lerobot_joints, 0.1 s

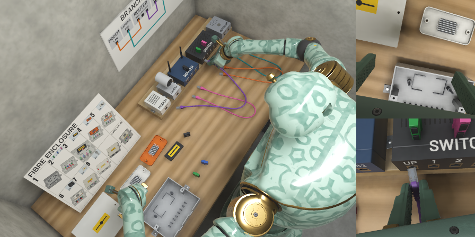R joints 34 50 -45 85 61 -54 32, 563 -358 56, 59 11 -80, 18 -98 0, 12. L joints 106 77 -123 117 -128 69 -153, 417 385 157, 27 0 -96, 0 -100 0, 110. Torso joints 424. Base. Camera 40 399 1303, 34 -30 -89, -81 -58 -11
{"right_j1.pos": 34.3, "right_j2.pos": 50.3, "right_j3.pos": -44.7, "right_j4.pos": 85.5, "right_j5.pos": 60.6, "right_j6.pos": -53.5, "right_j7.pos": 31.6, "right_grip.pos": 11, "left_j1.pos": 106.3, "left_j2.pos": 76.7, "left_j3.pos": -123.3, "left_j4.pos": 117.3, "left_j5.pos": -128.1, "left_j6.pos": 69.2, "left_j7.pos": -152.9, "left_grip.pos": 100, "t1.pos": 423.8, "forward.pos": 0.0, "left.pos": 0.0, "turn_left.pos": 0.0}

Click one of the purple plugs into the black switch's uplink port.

{"right_j1.pos": 34.4, "right_j2.pos": 50.2, "right_j3.pos": -44.7, "right_j4.pos": 84.8, "right_j5.pos": 60.8, "right_j6.pos": -53.2, "right_j7.pos": 31.0, "right_grip.pos": 0, "left_j1.pos": 106.3, "left_j2.pos": 76.7, "left_j3.pos": -123.3, "left_j4.pos": 117.3, "left_j5.pos": -128.1, "left_j6.pos": 69.2, "left_j7.pos": -152.9, "left_grip.pos": 100, "t1.pos": 423.8, "forward.pos": 0.1, "left.pos": 0.0, "turn_left.pos": 0.0}
